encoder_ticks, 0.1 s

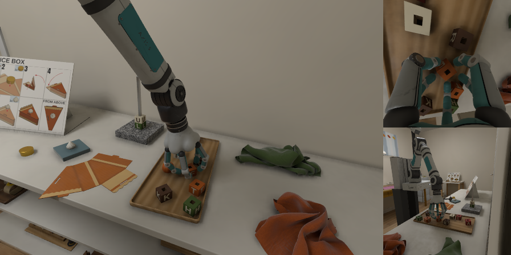R joints 34 38 106 -20 23 116, 524 -353 38, 13 -25 -96, -69 -72 9, 53, tips 0 -34 146, 32 -10 147, 20 27 146, -20 28 147, -33 -11 146. Torso joints 619. Base. Camera 34 -447 431, 87 17 -45, 23 -97 7
2435,2476,3253,1823,2309,3372,53,0,-34,146,32,-10,147,20,27,146,-20,28,147,-33,-11,146,619,0,0,2048

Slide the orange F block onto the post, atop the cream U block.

2434,2485,3254,1814,2300,3383,46,0,-29,146,27,-9,147,17,24,146,-18,24,147,-29,-10,146,619,0,0,2048
